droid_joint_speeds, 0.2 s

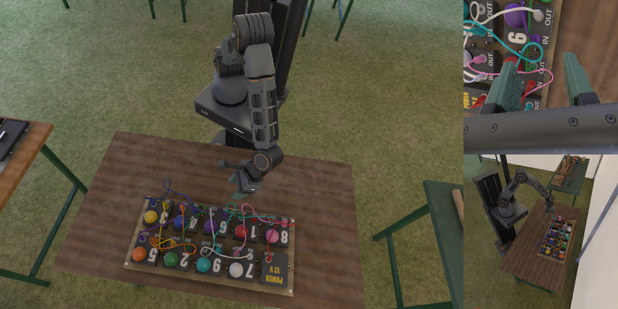R joints -47 32 107 141 -48 -55, 426 263 213, 34 -32 -89, -75 -65 -5, 50. Torso joints 563. Base. Camera 785 444 1058, -46 -27 -84, -54 84 3

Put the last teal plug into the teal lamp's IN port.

[-0.13, -0.45, 0.69, 0.09, -0.16, 0.63, 0.47, 0.000, 0.000, 0.000, 0.00]
